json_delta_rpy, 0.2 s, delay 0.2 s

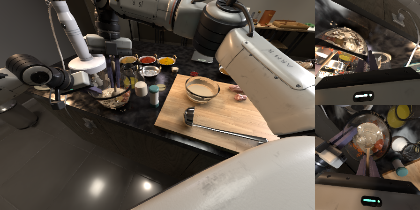R 541 -2 142, -10 19 -98, -2 -98 -19, 11. L 630 96 63, 54 -30 -78, 22 95 -22, 11. Base. Head -22 47. Camera 144 -30 400, 63 -26 -73, -38 -93 0

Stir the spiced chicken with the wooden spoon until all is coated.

{"right": {"position": {"x": 2.3, "y": -11.1, "z": 0.4}, "rotation": {"roll": -1.9, "pitch": 1.1, "yaw": 1.2}, "grip": 0.01}, "left": {"grip": 0.00}}
